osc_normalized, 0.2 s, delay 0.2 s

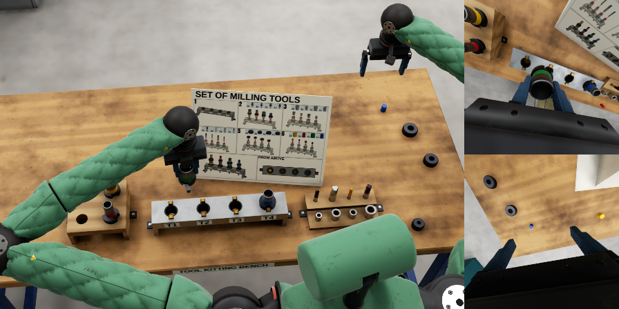R 851 -251 1061, 0 0 -100, 0 100 0, 110. L 525 350 1052, 0 0 -100, 16 -99 0, 40. Base. Camera -387 272 2426, 57 -3 -82, -5 -100 0

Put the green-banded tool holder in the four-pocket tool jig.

[0.000, 0.000, 0.000, 0.000, 0.000, 0.000, -1.00, -0.040, -0.281, -0.056, 0.000, 0.000, 0.074, 1.00, 0.000, 0.000, 0.000]
